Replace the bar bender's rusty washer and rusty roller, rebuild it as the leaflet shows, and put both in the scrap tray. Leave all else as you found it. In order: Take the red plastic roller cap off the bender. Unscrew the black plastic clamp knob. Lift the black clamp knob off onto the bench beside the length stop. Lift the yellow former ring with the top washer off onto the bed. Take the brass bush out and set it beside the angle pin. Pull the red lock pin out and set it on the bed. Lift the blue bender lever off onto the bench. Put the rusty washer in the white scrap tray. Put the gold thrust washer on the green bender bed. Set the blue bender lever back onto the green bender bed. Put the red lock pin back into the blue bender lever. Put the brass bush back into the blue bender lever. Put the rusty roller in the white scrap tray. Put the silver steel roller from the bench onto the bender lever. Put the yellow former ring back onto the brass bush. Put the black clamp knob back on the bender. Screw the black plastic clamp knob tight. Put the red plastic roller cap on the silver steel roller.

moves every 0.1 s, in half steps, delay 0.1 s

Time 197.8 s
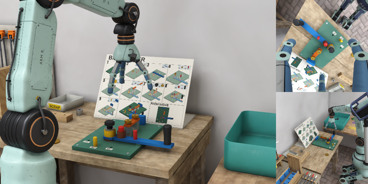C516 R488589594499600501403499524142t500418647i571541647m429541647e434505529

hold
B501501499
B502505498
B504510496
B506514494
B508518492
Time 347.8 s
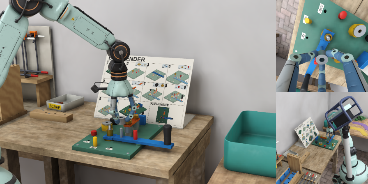C516 R481623599500600500551500586025t500480646i517510646m480511646e410513578

hold
hold
R496502504
R494506504
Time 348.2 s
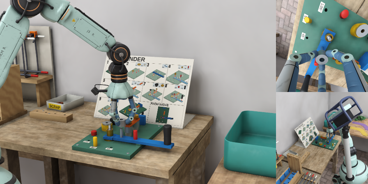C516 R482624599500600500551500586025t500480646i517510646m480511646e411514578

R496510504
R500512502
R500516500
R500520500
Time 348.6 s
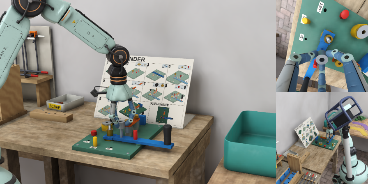C516 R481626600500600500551500586025t500480646i517510646m480511646e411514578

R498528502
R498534502
R500532500
R500522500
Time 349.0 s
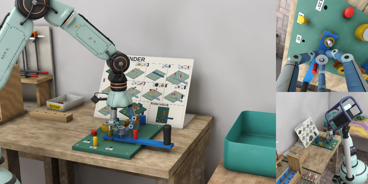C516 R481633600500600500551500586025t500480646i517510646m480511646e414516579

R500512500
hold
hold
hold
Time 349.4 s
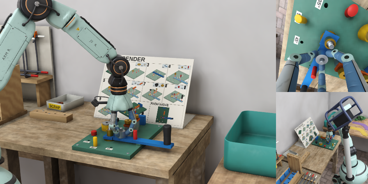C516 R481635600500600500551500586025t500480646i517510646m480511646e416517580

Rt500508497i489495495m512494495
Rt500499500i499500500m501500500
Rt500498500i502501500m498501500
Rt500496500i503502500m497502500
Rt500490500i510506500m491505500
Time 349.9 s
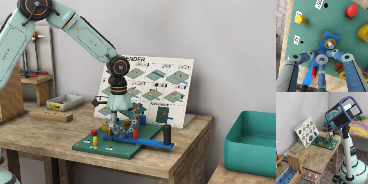C516 R481635600500600500551500586029t500478646i519511647m479512647e416517580

Rt500485500i513508500m487507500
Rt500489500i510506500m492505500
hold
hold
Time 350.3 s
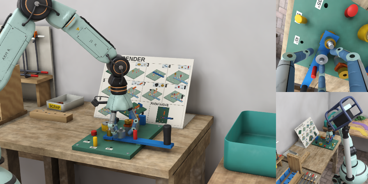C516 R481635600500600500551500586054t500465646i529517647m469518647e416517580

hold
R500496500
R500488500
R500476500
R500462500
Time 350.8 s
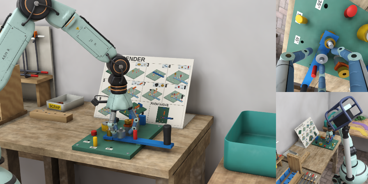C516 R481634600500600500551500586056t500464646i531518646m468518646e415517580

R494454510500496500500
R486454528500488500500
R476468548500480500500
R466480568500474500500
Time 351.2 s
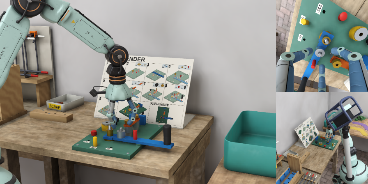C516 R479625602500600500547500588056t500464646i531518646m468518646e410514579

R460492580500470500500
R458502584500468502500
R460512578502468502500
R466524568502472500500
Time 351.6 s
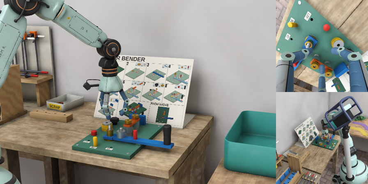C516 R471622619500600499527500596056t500464646i531518646m468518646e406513583

R474530550500478500500
R488532526
R496526508502496500500
hold
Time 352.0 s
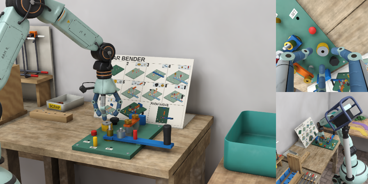C516 R465628630500600499512501599056t500464646i531518646m468518646e407516588

hold
hold
hold
R502516500
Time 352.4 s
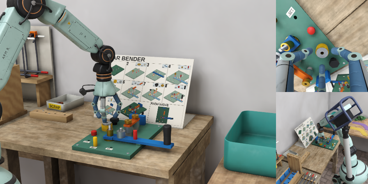C516 R465630630500600500511500599056t500464646i531518646m468518646e407516588

R502530502
R500534502
R500530500
R500524500
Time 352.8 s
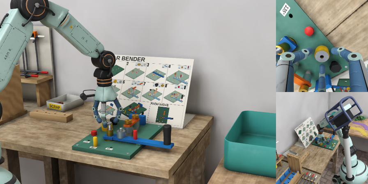C516 R465636630500600500511500599056t500464646i531518646m468518646e409518590

R500516500
R500508500
hold
hold
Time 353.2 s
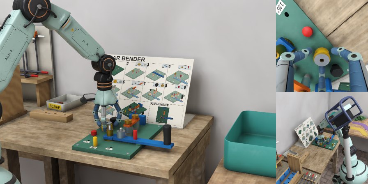C516 R465639630500600500511500599056t500464646i531518646m468518646e411519591

Rt500505500i496498500m504498500
hold
Ri496498500m504498500
Rt500504500i496497500m504497500
Rt500504500i496497500m504497500
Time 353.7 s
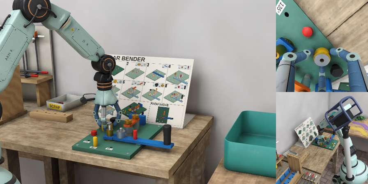C516 R465639630500600500511500599047t500469646i527516646m472516646e411519591

Rt500504500i496498500
Rt500504500i496498500m504498500
Rt500499500i496498500m500501500
Rt500504499i495497498m505497498
Rt500510496i487492494m513492494
Rt500513495i485491493m516490493
R500490500
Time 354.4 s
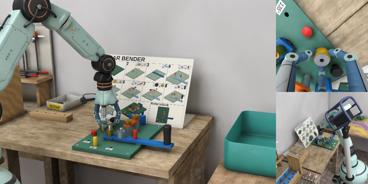C516 R465639630500600500511500599038t500473646i523513646m476514646e411519591

R500476496500498500500
R504458478500484500500t500513495i484491492m516491493
R508442458500468500500
R512438434500458502500t500515494i482490491m518489492
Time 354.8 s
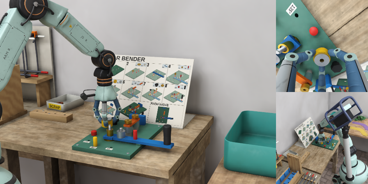C516 R466632627500600500503500600037t500473646i523513646m476513646e409517589

R516442416498454502500t500517493i480489490m520488490
R518454410498456500500i480488490
R516470414498460500500
R510502444498476500500
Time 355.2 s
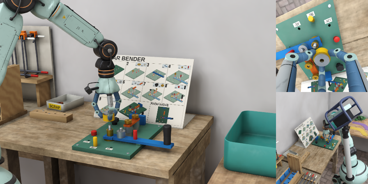C516 R470621609500600501470500596036t500474646i522513646m477513646e403511579

R504526480500492500500
R500524498
hold
R498500500498500500500
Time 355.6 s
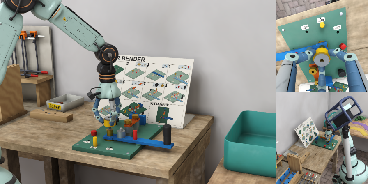C516 R471625604500600501464499593036t500474646i522513646m477513646e404511578

hold
hold
R500504502
R502508502
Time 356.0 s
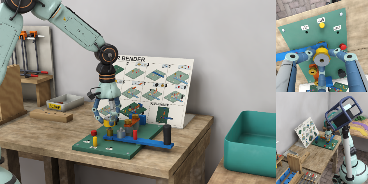C516 R470625604500600500464500593036t500474646i522513646m477513646e404511578

R502512502
R500514500
R500516500
R500516500
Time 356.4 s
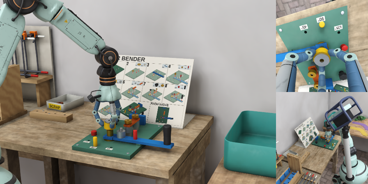C516 R471628604500600500464500593036t500474646i522513646m477513646e406512579

R500510500
hold
hold
R500498500
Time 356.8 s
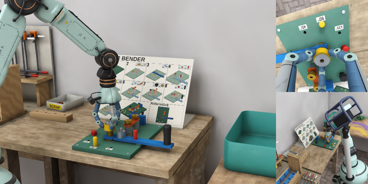C516 R471629604500600500464500593036t500474646i522513646m477514646e407512579

R500494500
R500488500
R500482500
R500486500
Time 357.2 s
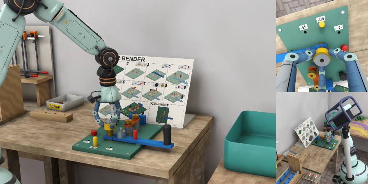C516 R471628604500600500464500593036t500474646i522513646m477514646e406512579

hold
hold
R498506500
R498512498
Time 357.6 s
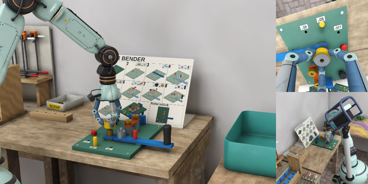C516 R471627605500600500464500593036t500474646i522513646m477514646e405512579

R500512498
R500510500
R500506500
hold
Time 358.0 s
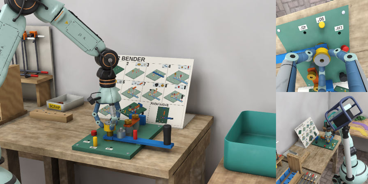C516 R470630604500600500464500593036t500474646i522513646m477514646e406512579

hold
R500504500
R500512498
R498518498
R498518500
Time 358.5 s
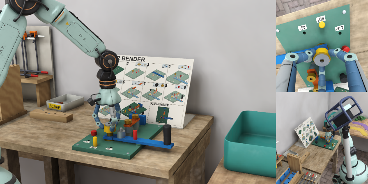C516 R471631604500600500464500593036t500474646i522513646m477514646e407513580

R500516500
R500514500
hold
hold
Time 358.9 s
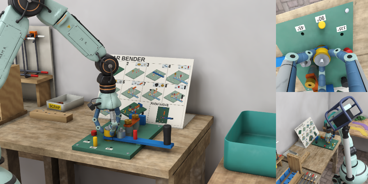C516 R470635604500600500464500593036t500474646i522513646m477514646e409514581

R500500500
hold
Rt500512496i485491493m515490494
Rt500504499i495497498m505497498
Rt500499500i501501500m499500500
Rt500497500i503502500m497502500
Rt500495500i504502500m496502500
Rt500494500i506503500m495503500
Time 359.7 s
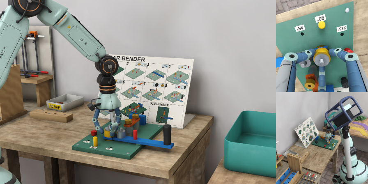C516 R470635604500600500464500593042t500471646i525514646m474515646e409514581

hold
hold
hold
R500494500
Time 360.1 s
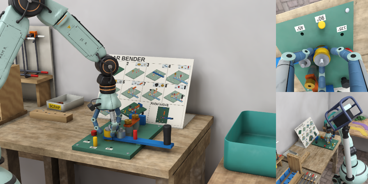C516 R470635604500600500464500593052t500466646i530517646m470517646e409514581

R500484500
R500466500
R500456504500498500500
R500458524500490500500
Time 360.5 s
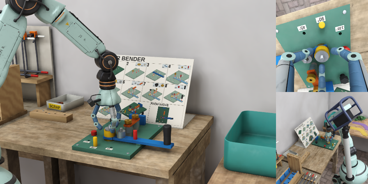C516 R470630604500600500463500593053t500466646i530517646m470517646e407513580

R502468550500478500500
R504486574500464500500
R504504590500454500500
R504514596500450502500
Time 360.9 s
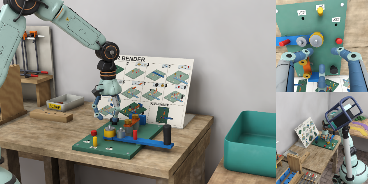C516 R471625616500600500445500584053t500466646i530517646m470517646e406513581

R504518598500450502500
R504520592502450500500
R504520582502452500500
R502516564502460500500
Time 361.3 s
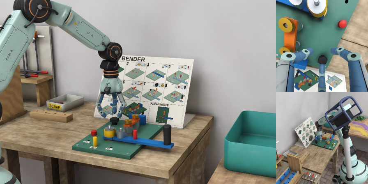C516 R472629637500600499418500557053t500466646i530517646m470517646e411520591

R502510542502472500500
R502504522502484498500
hold
hold
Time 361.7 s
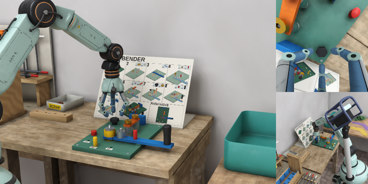C516 R472631645500600500409500541053t500466646i530517646m470517646e414524596

hold
R500516498
R502532498
R502532500
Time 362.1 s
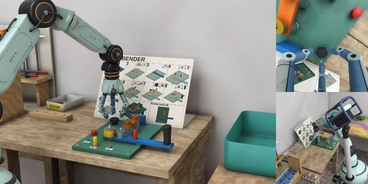C516 R472633645500600500409500541053t500466646i530517646m470517646e414524596

R500522500
R500510500
R500504500
hold
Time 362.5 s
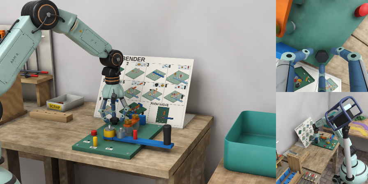C516 R472637645500600500409500541053t500466646i530517646m470517646e416526598

hold
Rt500504500i496498500m503498500
hold
Rt500504500
Rt500504500i496498500m503498500
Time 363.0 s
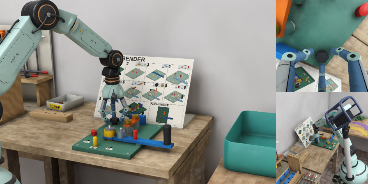C516 R472637645500600500409500541048t500469646i528516646m472516646e416526598

Rt500504500i496498500m503498500
Rt500504500m503498500
Rt500504500i496498500m503498500
Rt500504500i496498500m503498500
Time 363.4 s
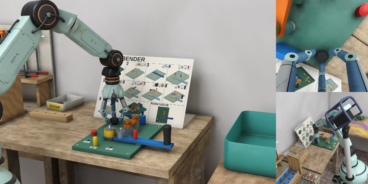C516 R472637645500600500409500541039t500473646i524514646m475514646e416526598

Rt500504500m503499500
Rt500504500i496498500m503499500
Rt500504500i496498500m503499500
Rt500504500i496498500m503498500
